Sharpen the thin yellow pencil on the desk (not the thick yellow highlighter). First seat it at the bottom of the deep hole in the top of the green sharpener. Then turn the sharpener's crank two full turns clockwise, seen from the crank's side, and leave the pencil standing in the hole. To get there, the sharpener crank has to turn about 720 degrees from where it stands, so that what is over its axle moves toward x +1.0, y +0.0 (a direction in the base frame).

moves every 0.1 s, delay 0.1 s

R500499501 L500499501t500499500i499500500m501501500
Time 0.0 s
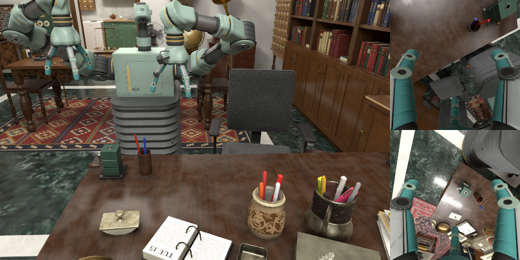C525 R394553494500600500600500504142t500418647i571541647m429541647e338520527 L485568493500600500400500496142t500582647i571459647m429459647e545527526

L506500497498498501500t500491500i492505500m508505500
L514502491496495502500t500488500i490506500m510506500
L527504482492491503500t500489500i490506500m510505500
L538507474489487504500t500492500i491505500m509505500
L545508469487484505500t500494500i490506500m510505500
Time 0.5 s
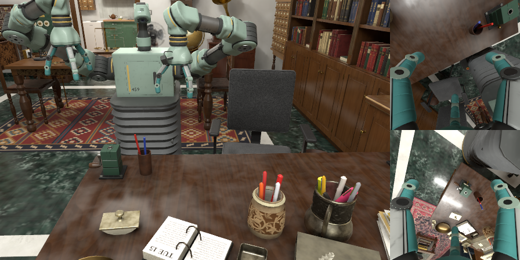C525 R394554494500600500600500504142t500418647i571541647m429541647e338520527 L489569490498600496400498492125t500571647i561465647m439465647e548528527

L549509466486483506500t500495500i490506500m510506500
L549509466486483506500t500495500i490505500m509506500
L549509465486483505500t500493500i490506500m510506500
L548509466486483505500t500492500i490506500m510506500
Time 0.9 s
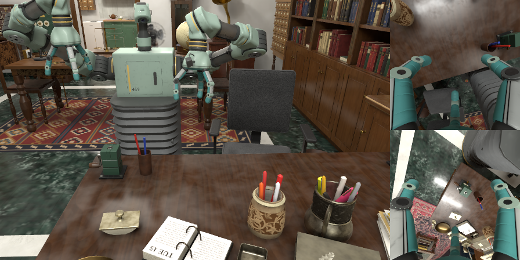C525 R394553494500600500600500504142t500418647i571541647m429541647e338520527 L504572479494598481404489474103t500563647i550471647m450471647e559535533

L548509465485483505500t500492500i490506500m510506500
L548509466485483506500t500492500i490506500m510506500
L548509466485483506500t500491500i490506500m511506500
L548510466486483506500t500491500i489506500m511506500
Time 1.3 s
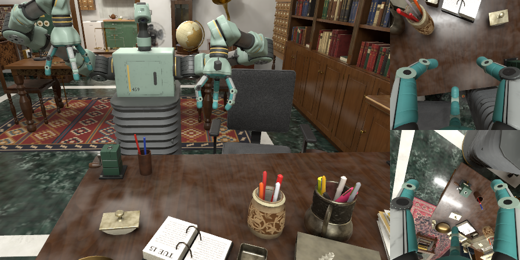C525 R394554494500600500600500504142t500418647i571541647m429541647e338520527 L520575466494593464412478459078t500554647i538478647m462478647e567543538

L547510465486483505500t500489500i489506500m511506500
L547509465485482505500t500488500i489506500m511506500
L546509465485482505500t500488500i495503500m505503500
L547509466485482505500t500487500i495503500m505503500
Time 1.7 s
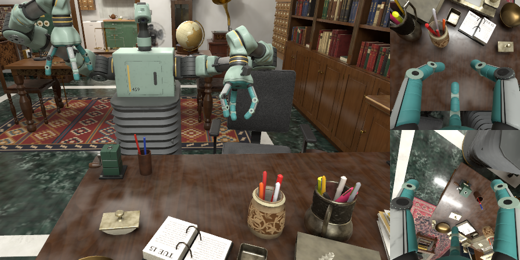C525 R395553494500600500600500504142t500418647i571541647m429541647e338520527 L537579454496586449423465447050t500541647i526485647m474485647e572551542

L547509465485483505500t500487500i496502500m504502500
L547509465485483505500t500496499i493504498m507504498
L547509465485483506500t500489495i483510492m517510492
L546509465486483506500t500495498i496503498m504502498
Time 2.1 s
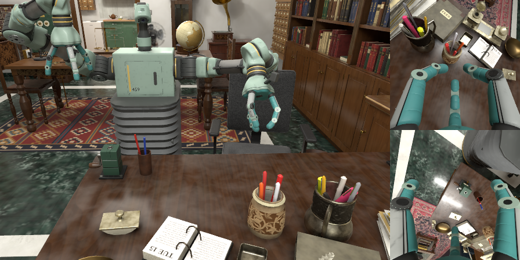C525 R395553494500600500600500504142t500418647i571541647m429541647e338520527 L553582442503576435437451440032t500526647i520488647m480488647e574558543

L546510466486483506500t500489497i492505496m508505496
L543509467486484505500t500502503i509495504m491495504
L539508471487485504500
L531505476490488503500
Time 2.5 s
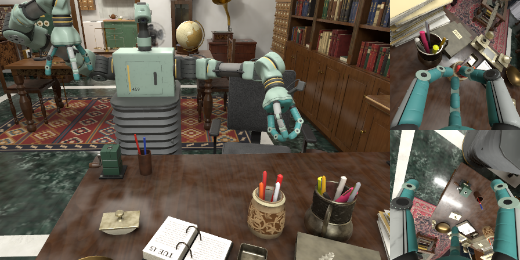C525 R395553494500600500600500504142t500418647i571541647m429541647e338520527 L569585430512565425453437438014t500518644i512494643m488493643e574564541

L524504482492491502500
L515501489495494501500
hold
hold
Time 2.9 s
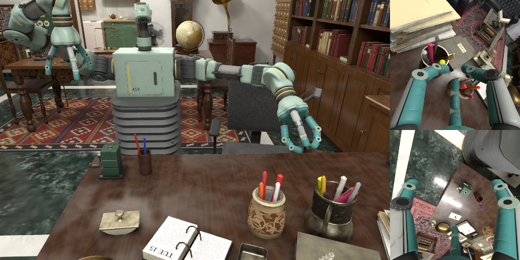C525 R395553494500600500600500504142t500418647i571541647m429541647e338520527 L579588422519558421463430439029t500523647i519489646m481489646e572568538

R499499502 L499498501
L499498501499500500500
hold
hold
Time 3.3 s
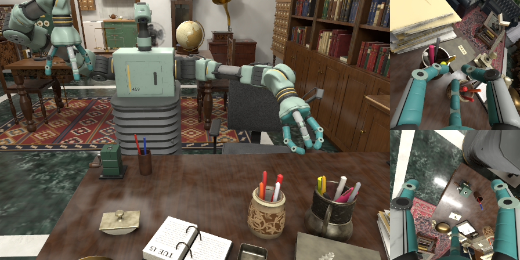C525 R395553494500600500600500504142t500418647i571541647m429541647e338520527 L580588422520557421464429440029t500523647i520489646m480489646e571568538

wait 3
L498497502
L497496503
hold
L498497502
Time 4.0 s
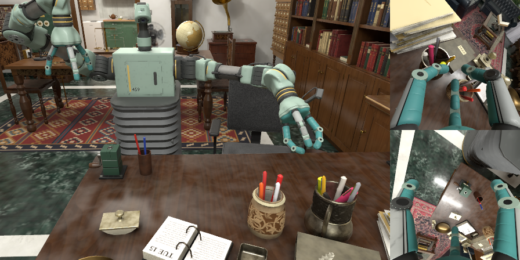C525 R395553494500600500600500504142t500418647i571541647m429541647e338520527 L580587422520557420464429440029t500523647i520489646m480489646e572568538

hold
hold
L501506494501502497500
L503515487502504494500
L505524479503506491500
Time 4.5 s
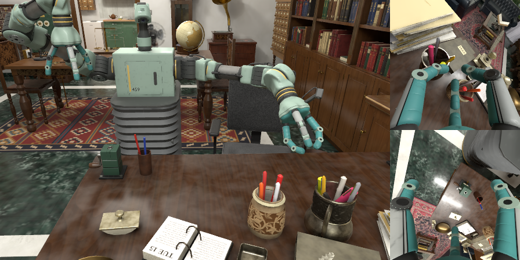C525 R395553494500600500600500504142t500418647i571541647m429541647e338520527 L580588421520557420462430440029t500523647i520489646m480489646e572568538

L505527474502506491500
L506525472501505493500
L505522473
L505518476
